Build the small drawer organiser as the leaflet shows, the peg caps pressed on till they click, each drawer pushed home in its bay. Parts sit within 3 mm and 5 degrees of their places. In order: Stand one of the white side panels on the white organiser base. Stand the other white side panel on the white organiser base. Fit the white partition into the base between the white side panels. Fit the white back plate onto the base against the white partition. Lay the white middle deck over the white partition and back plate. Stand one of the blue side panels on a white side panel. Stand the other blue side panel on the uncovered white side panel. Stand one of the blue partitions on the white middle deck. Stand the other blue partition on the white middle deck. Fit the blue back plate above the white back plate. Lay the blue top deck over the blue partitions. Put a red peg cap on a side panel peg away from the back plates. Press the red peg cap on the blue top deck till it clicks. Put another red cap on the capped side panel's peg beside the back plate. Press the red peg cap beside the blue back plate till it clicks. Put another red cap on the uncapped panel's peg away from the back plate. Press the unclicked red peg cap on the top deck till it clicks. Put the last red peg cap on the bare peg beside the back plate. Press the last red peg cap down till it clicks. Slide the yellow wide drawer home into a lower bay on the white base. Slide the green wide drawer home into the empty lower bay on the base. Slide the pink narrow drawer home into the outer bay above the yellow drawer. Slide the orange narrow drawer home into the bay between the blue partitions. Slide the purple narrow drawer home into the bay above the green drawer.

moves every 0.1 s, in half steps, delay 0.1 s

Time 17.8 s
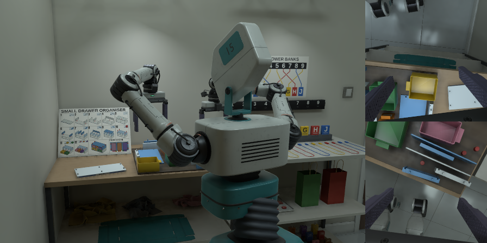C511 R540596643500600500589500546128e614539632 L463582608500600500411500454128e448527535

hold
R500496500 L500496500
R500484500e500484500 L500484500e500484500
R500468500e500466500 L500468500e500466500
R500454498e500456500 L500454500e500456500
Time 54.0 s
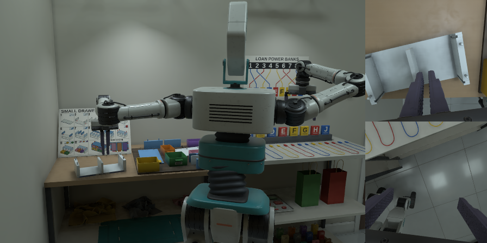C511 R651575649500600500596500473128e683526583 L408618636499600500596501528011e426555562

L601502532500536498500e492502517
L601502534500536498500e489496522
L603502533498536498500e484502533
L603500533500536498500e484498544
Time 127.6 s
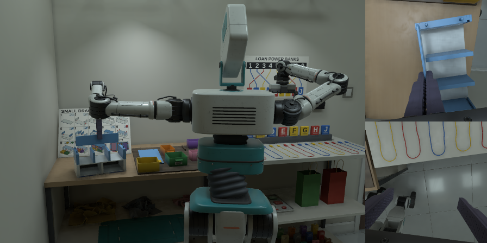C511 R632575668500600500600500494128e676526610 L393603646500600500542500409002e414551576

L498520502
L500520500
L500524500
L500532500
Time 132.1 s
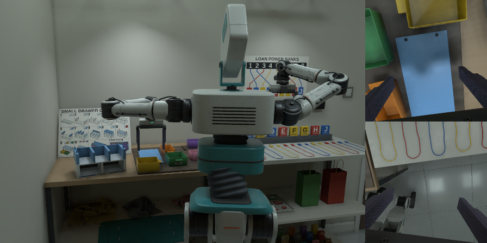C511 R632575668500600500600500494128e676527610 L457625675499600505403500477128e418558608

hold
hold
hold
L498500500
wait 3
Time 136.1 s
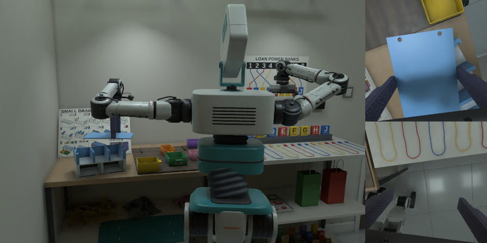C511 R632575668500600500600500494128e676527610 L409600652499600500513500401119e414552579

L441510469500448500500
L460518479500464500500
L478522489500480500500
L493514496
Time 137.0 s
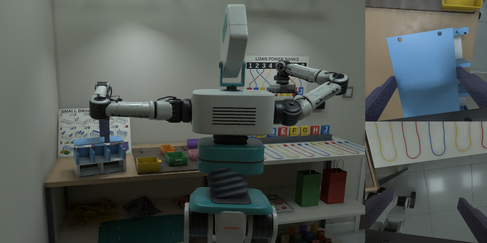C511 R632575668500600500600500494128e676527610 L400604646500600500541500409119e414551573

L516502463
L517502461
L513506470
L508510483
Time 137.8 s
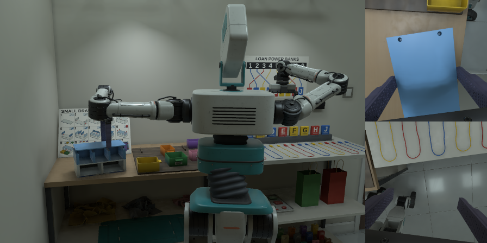C511 R632575668500600500600500494128e676527610 L404608637500600500541500409119e416550564

L500518500e500502498
L500514500e500500500
L500508500
hold
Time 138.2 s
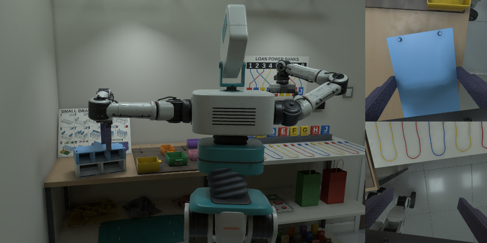C511 R632575668500600500600500494128e676527610 L404611637500600500541500409119e416551563

hold
L500504500500500500510
hold
hold
hold
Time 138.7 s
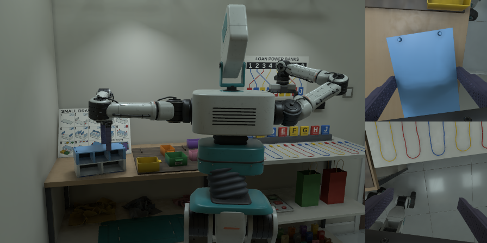C511 R632575668500600500600500494128e676527610 L404611637500600500541500409120e416551563

hold
L500500500
L500498500
L500486500
L500474500
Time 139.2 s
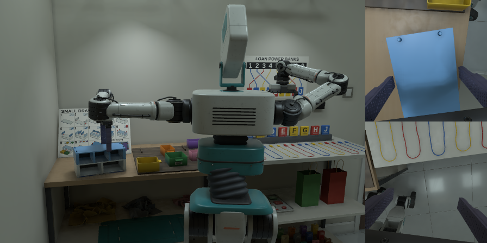C511 R632575668500600500600500494128e676527610 L403611637500600500541500409128e416551563

L500468500
L500468500
L500480500
hold
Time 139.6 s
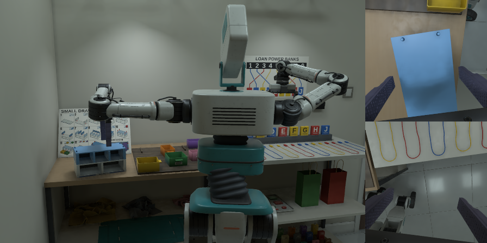C511 R632575668500600500600500494128e676527610 L404605637500600500541500409128e416551564

hold
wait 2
L503484503500500500460
L513468505500502500460
L538470512500510500460
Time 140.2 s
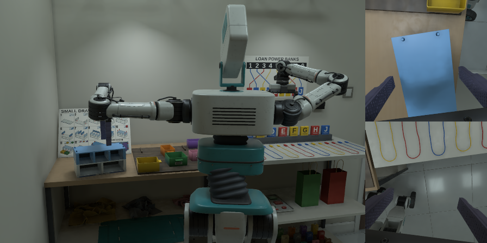C511 R632575668500600500600500494128e676527610 L404602637500600500541500409128e416551565

L567484523500516500500
L587500531500520500460
L597512534498522500460
L601516534500524500462
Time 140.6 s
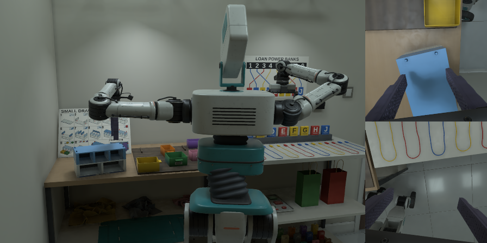C511 R632575668500600500600500494128e676527610 L419600643499600500530500404058e415551571

L603516537500524498500
L603516535500524498500
L601518534500524498500
L601518536500524498500
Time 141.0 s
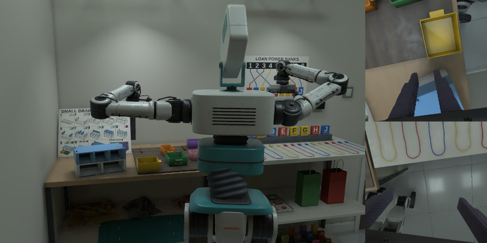C511 R632575668500600500600500494128e676527610 L442604650499600500512500401031e414552584

L603516537500524498500
L603516535500522498500e512508593
Re500494498 L601516534500522500500e520504595
L601516536500524500500
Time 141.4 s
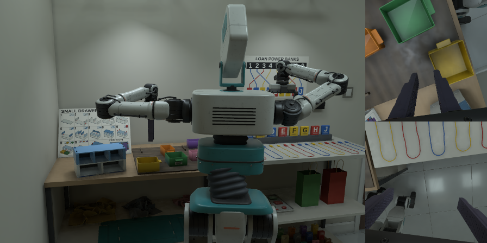C511 R632575668500600500600500494128e676526610 L464607658500600500494499400031e417554605

L601516536500524498500
L601518534500524498500
L601518534500524498500
L601516534500524498500
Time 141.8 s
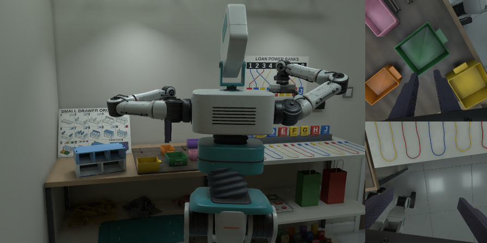C511 R632575668500600500600500494128e676526610 L487611665499600499476499403031e427558627

L601516536502524498500e568508582
L601518534502524498500e572504575
L603516537500524498500
L603516537500524500500
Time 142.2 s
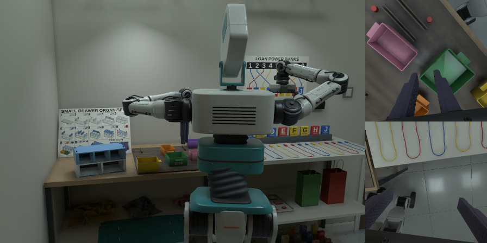C511 R632575668500600500600500494128e676526610 L509615673500600499458499409031e444559644

L601518534502522500500
L601516534502522498500
L601516536500524498500
L601516536500524498500
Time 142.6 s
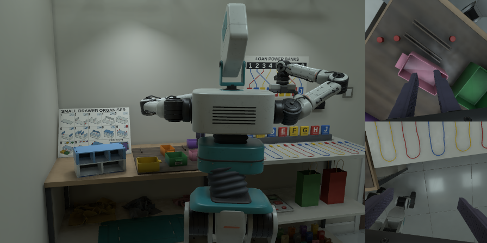C511 R632575668500600500600500494128e676526610 L529618679499600499445499416031e459561653

L601518536502524498500
L595522533502522498500
L583528531502520498500
L555536520502514498500
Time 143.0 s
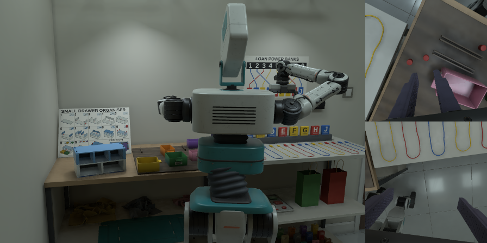C511 R632575668500600500600500494128e676526610 L553623687499600499430499429031e486562660

L525538509
L505524505
L499506504500500498500
hold
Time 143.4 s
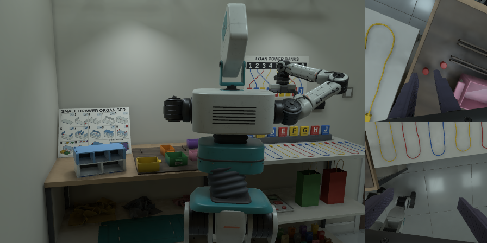C511 R632575668500600500600500494128e676526610 L558629689500600500427500432031e489564660

hold
L500514500
L500530500
L500540500
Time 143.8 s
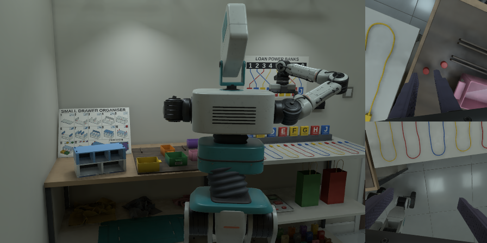C511 R632575668500600500600500494128e676526610 L558631689500600500427500432031e489566660

L500540500
L500530500
L500518500
hold
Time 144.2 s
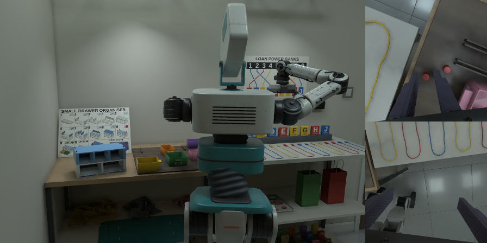C511 R632575668500600500600500494128e676526610 L558638689500600500427500432031e489569659

L500502500
L500500500500500500469
hold
hold
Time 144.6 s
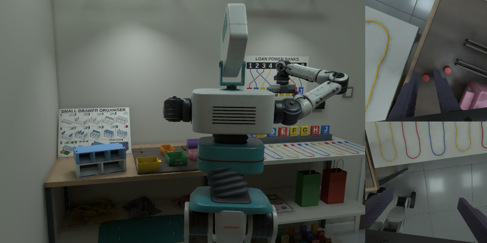C511 R632575668500600500600500494128e676526610 L558639689500600500427500432030e489569659

hold
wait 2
L500498500
L500484500
L496466499
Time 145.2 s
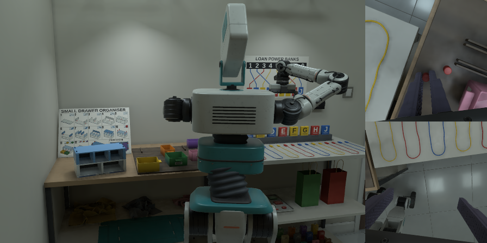C511 R632575668500600500600500494128e676526610 L558639689500600500427500432014e489569659

L477448491500494500500
L455438482500488500500
L432444473500482500500
L415456465498478500500
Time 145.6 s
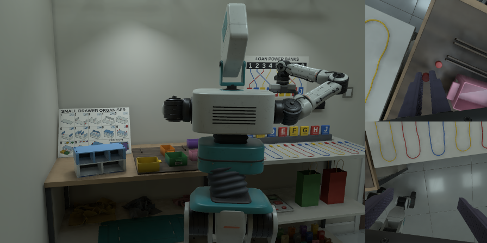C511 R632575668500600500600500494128e676526610 L552627687500600501431501428014e479563659

L408466463498474502500
L406472461498474502500
L404478461498474502500
L402482460498474502500
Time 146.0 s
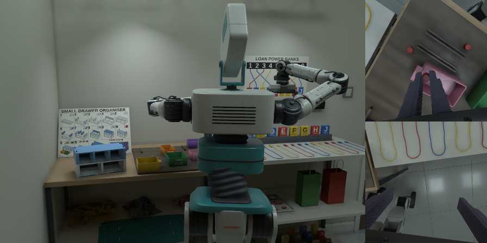C511 R632575668500600500600500494128e676526610 L532620679501600501446501416014e458561653

L400484460498474502500
L402486460498474502500
L402486460498474500500
L402486460498474500500
